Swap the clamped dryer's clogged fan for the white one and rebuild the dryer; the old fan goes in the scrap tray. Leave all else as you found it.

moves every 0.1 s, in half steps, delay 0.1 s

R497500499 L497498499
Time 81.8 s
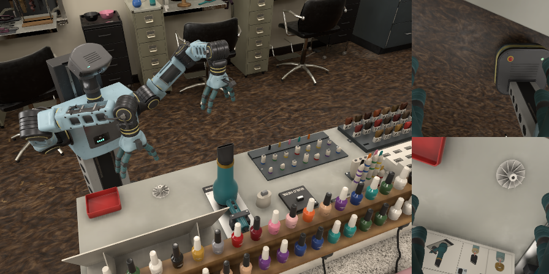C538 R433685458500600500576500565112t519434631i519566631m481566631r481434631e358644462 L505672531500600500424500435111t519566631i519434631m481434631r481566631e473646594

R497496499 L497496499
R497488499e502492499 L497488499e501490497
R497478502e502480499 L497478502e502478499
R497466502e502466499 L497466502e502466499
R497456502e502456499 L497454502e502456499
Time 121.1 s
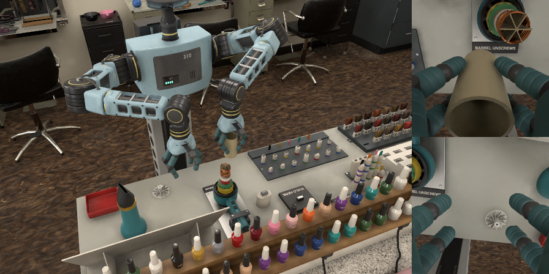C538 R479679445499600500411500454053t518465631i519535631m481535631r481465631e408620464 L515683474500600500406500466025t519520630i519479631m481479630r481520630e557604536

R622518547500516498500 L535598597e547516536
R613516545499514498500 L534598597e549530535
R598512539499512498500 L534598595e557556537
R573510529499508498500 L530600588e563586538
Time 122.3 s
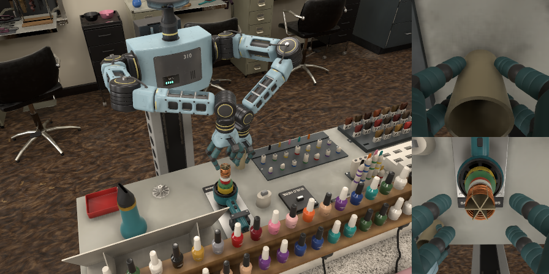C538 R508683456500600500406500466053t518465631i519535631m481535631r481465631e433622468 L526724503500600500406500466025t519520630i519479631m481479630r481520630e574628546

hold
R498516501 Lt500487495i500521491m500521491r500480492
R498536501 L500498502t500490497i500517494m500516494r500484495
R498564501 L500496502t500497499i500506498m500505498r500495498
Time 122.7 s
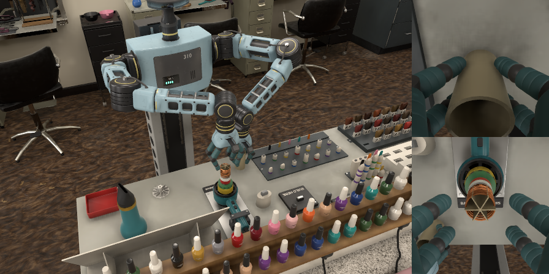C538 R508684456500600500406500466053t518465631i519535631m481535631r481465631e433622468 L526724503500600500406500466024t519520630i519479630m481480630r481520630e573628546

R498584501 Lt500501500i500499500m500498500r500501500
R500594502 L498496501t500503500i500497500m500496500r500503500
R500594502 Lt500505500i500495500m500495500r500505500
R498576501 Lt499513500i500488500m500488500r500513500
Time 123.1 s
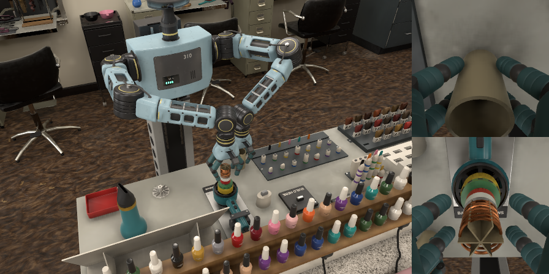C538 R509698456500600500406500466053t518465631i519535631m481535631r481465631e434628468 L526724503500600500406500466030t519523630i519477631m481477630r481523630e574628546

R498556501t500506499i500494500m500494500r500506500 Li500488500
R498532501t500512499i500488500m500488500r500512500 Lt500507500i500492500r500508500
R498516501t500512500i500488500m500488500 Lm500497500
Rt500504499i500494499m500494499r500506499 Lt500500501m500499501
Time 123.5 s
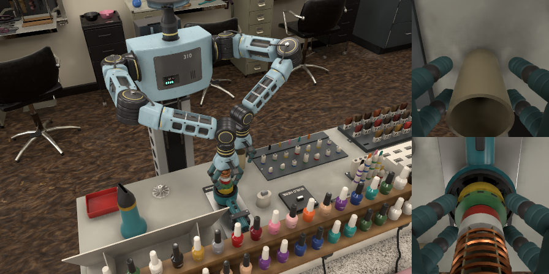C538 R509708456500600500406500466036t518474631i519527631m481527631r481473631e435634468 L526724503500600500406500466051t519534630i519466631m481466630r481534631e574627546

Rt500508498i500487497m500487497r500513497
Rt500513496i500478493m500478493r500521493
R498498501t500515495i500477492m500476492r500523492
R498484501
R498466501m500478492 L498496500
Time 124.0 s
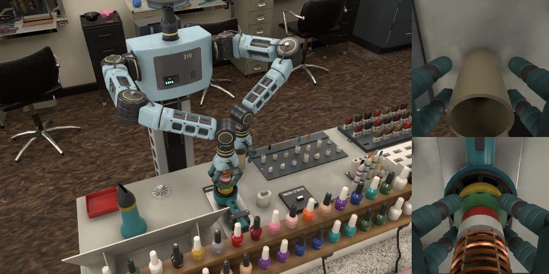C538 R509707456500600500406500466032t519476630i519524631m481525631r481475630e435634468 L526724503500600500406500466052t519534631i519466631m481466631r481534631e574627546

R496444501t500513496 L498482501
R490434500 L498462501
R475442494 L498432501
R458460487 L497408495
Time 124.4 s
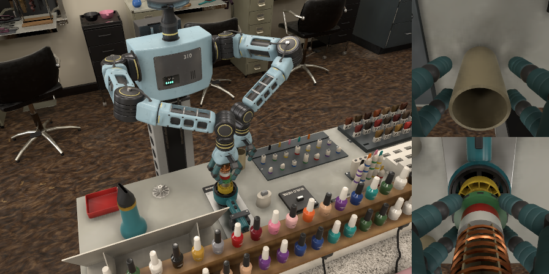C538 R508699456500600500406500466032t519476630i519524631m481525631r481475630e433631467 L526720503500600500406500466052t519534631i519466631m481466631r481534631e574626547

R444490484 L489400477
R437514480 L481406454t500494500i500506501m500506500r500494501
R435530478 L468430422t500498499i500502500m500503499r500498500
R435538478 L457456399t500493499i500511499m500511498r500489499
